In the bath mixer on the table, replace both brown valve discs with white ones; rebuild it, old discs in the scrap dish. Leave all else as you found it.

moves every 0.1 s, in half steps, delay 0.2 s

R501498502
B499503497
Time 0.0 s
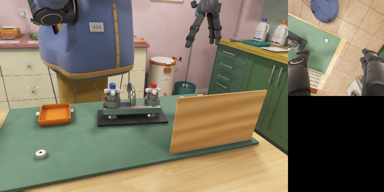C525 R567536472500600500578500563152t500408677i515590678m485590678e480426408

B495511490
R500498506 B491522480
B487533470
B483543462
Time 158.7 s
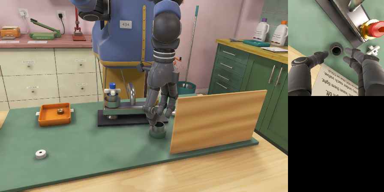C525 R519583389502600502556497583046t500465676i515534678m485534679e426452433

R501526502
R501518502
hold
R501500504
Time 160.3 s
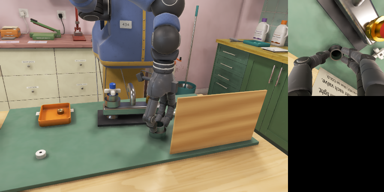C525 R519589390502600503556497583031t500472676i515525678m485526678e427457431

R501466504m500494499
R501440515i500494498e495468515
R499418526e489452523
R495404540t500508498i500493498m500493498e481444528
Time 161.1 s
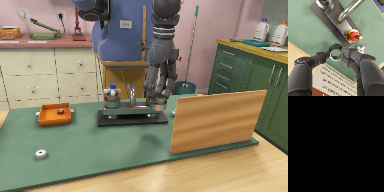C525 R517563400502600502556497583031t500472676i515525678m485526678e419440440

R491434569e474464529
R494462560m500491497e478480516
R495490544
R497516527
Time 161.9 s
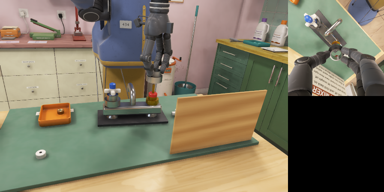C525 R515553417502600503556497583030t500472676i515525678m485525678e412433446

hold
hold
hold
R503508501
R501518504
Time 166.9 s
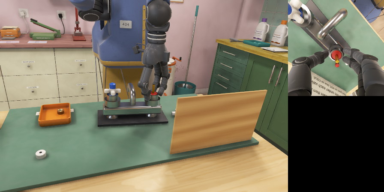C525 R514574417502600503556497583045t500466676i515533678m485533678e415444438

R501488502
R503476503
R505456502m500499500
R508434504
R518434508e509468518
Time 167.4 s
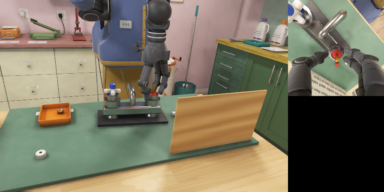C525 R515571417502600503556497583045t500466676i515533678m485533678e414442440

R532454512e526478512
R552490513e545498496
R568526518e563520481
R575556519e573538473
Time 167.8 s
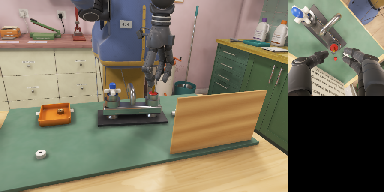C525 R518561418502600503556497583045t500466676i515533678m485533678e416437443

R574574522e574548471
R565580521e568554471
R557578517e561556474
R543566514e546550479
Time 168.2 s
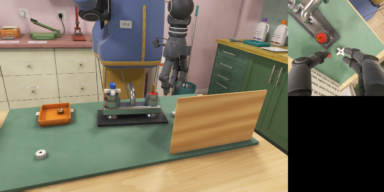C525 R535573422501600503556497583045t500466676i515533678m485533678e435446437

R525544510e529536485
R510522505
R503506503
hold
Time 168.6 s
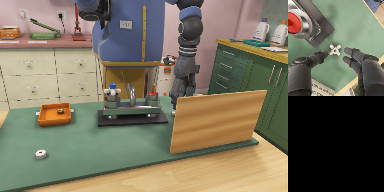C525 R542585424501600503556497583045t500466676i515533678m485533678e442452434

hold
hold
R503508503
R501518504
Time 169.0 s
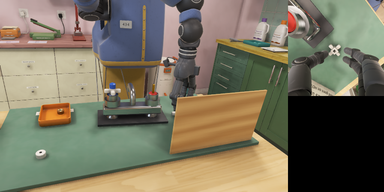C525 R542586424502600503556497583045t500466676i515533678m485533678e442453434

R501528504
R501532504
R501528504
R501518502
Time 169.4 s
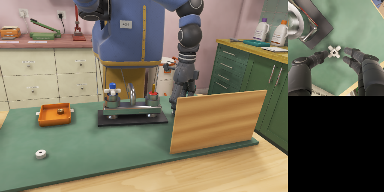C525 R543591424502600503556496583045t500466676i515533678m485533678e443455433

R501508502
hold
Rt500503500i500496500m500496500
Rt500504500i500495500m500495500
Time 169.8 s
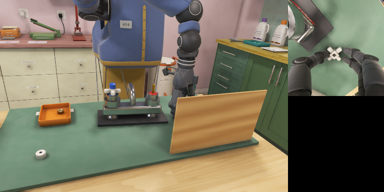C525 R543595424502600503556497583045t500466676i515533678m485533678e444459431

Rt500504500i500495500
R501498504t500504500i500495500m500495500
Rt500499500i500495500m500495500
Rt500505499i500496499m500497499
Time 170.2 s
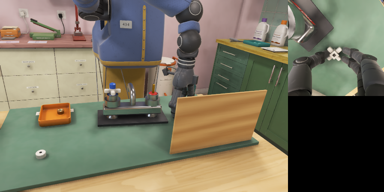C525 R543595424502600503556497583037t500468677i515528678m485528678e444459431

Rt500517494i500489496m500489496
Rt500529489i500481493m500481493
R501496502t500530488i500478492m500478492
R501484502t500530488i500477492e499492503
R499468503m500477492e495480508
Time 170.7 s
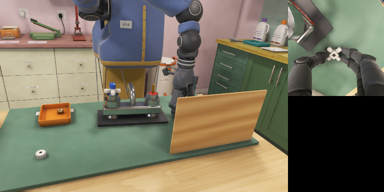C525 R543595424502600503556497583033t500471676i515526678m485526677e444459431

R492440501e481466513
R480418497e468456518
R466402493e451446522
R454402491e443446525
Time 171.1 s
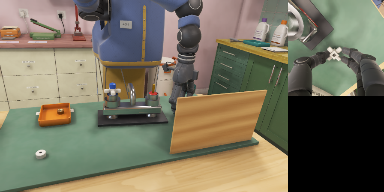C525 R541586424502600503556497583032t500471676i515526678m485526677e439451434

R445404490e437448527
R440408488e436452528
R436420487e436458528
R436434487
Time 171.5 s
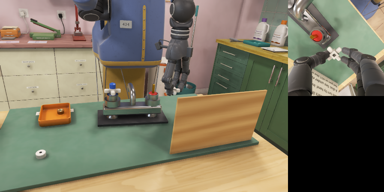C525 R532568422502600502556497583032t500471676i515526678m485526677e429442439

R447462489
R461490493
R478514497
R491524499
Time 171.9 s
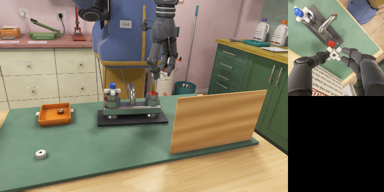C525 R519555419503600503556496583032t500471676i515526678m485526677e415434444

R499516503
hold
R501496504
hold
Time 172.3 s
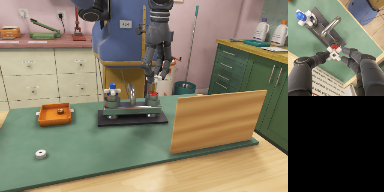C525 R516559418502600503556496583032t500471676i515526678m485526677e413436443

hold
hold
R501500504
R501502504
R503506501
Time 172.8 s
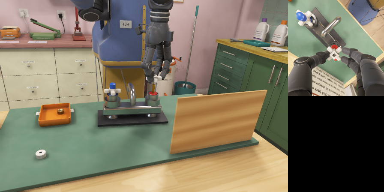C525 R516559418502600503556497583032t500471676i515526678m485526677e413436443

R503508501
R503508503
R501508504
R501510504e503506497
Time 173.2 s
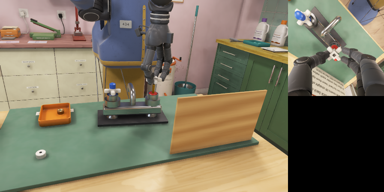C525 R516560418502600503556497583032t500471676i515526678m485526677e413437443

R501510502
R503508501
R501510502
R501512502
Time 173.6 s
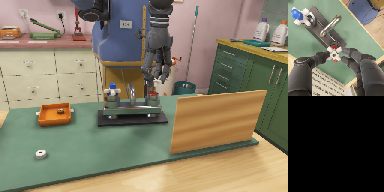C525 R516563418502600503556497583032t500471676i515526678m485526677e414438442

R501516502
R501518504
R501518504
R501520504
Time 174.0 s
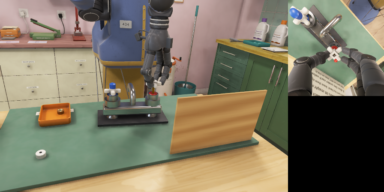C525 R516564418502600503556497583032t500472675i515526678m485526677e414439441

R501520502
R501520502
R501520502
R501522504
